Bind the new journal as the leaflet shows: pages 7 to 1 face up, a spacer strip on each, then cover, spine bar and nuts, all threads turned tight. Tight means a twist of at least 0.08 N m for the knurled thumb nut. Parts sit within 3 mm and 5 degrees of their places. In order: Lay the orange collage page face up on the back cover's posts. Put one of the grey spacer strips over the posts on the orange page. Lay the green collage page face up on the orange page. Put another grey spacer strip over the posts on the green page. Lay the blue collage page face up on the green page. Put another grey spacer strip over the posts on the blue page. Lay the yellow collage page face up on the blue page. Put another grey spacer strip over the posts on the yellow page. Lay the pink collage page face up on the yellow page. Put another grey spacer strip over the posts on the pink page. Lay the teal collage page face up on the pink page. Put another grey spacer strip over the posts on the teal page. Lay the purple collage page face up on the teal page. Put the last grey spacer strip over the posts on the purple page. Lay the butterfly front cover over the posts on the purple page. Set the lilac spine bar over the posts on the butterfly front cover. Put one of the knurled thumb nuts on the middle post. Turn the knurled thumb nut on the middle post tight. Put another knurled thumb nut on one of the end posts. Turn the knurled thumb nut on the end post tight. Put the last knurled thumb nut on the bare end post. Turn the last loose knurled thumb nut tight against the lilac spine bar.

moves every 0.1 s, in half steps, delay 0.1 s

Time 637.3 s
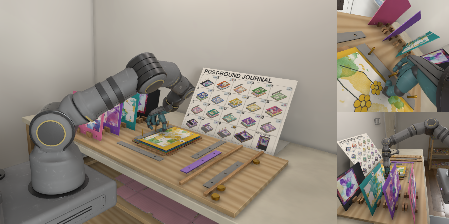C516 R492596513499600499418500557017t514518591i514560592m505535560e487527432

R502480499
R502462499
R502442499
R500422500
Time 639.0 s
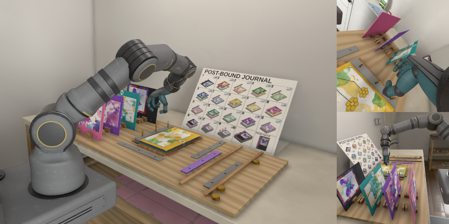C516 R492577513499600498418500557018t514518591i514560591m505537563e480518433

R502500499500500500500e461476532
R503498501e461480532
Re470486527
hold
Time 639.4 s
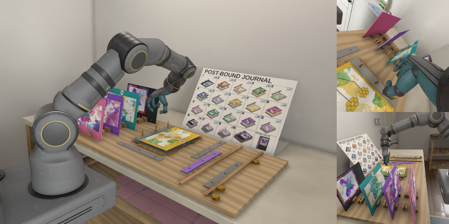C516 R492577513498600498417500556018t514518591i514560591m505537563e474514438

hold
hold
hold
hold
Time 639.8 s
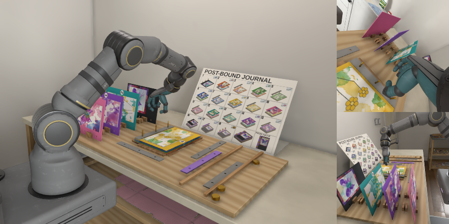C516 R492577513499600499417500556018t514518591i514560591m505537563e471513440

Ri500501501
Rt500497506i500506508m500500508
Rt500487512i501517513m499506524
Rt502477512i502521511m498529538
Rt500476506i504521504m499546532
Rt499485501m500542517
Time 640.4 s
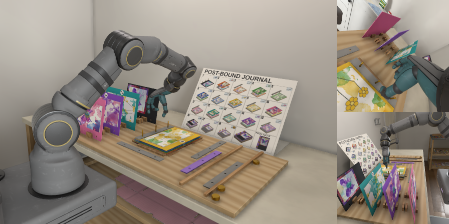C516 R492577513499600498417500556052t515501604i515581605m503552596e471513440

Rm500527504
Rt499497499m500513500
hold
hold
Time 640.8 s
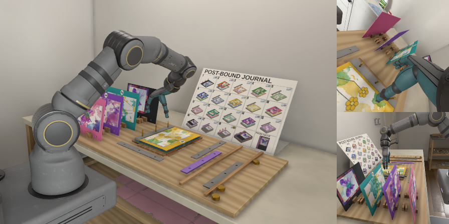C516 R492577513499600498417500556080t513490603i518589604m503588605e471513440

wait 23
Re490496506
hold
R490490499499508503500t500510501i500492501m500495500e475484506
R467466497498526508500t500515501i500486501m500490500e459464488
